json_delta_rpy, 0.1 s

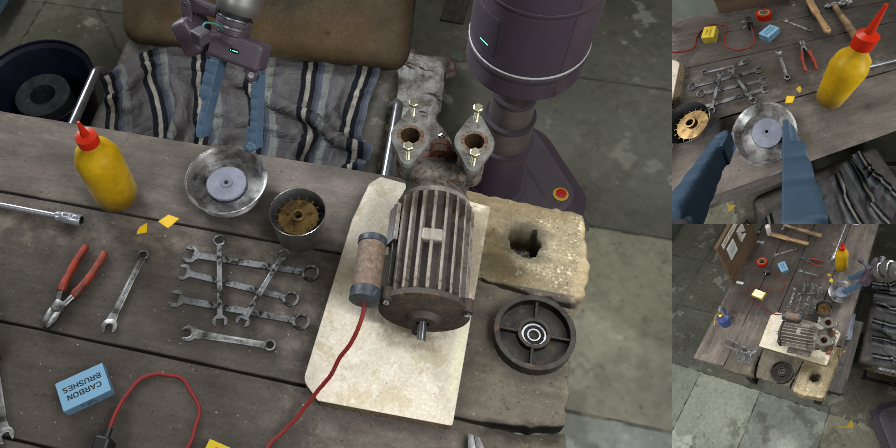R 824 219 568, 51 44 -74, 72 -69 9, 83. Camera 856 1113 1656, -14 -49 -86, -94 35 -4

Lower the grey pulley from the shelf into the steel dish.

{"arm": {"position": {"x": -2.6, "y": -2.7, "z": 3.2}}}
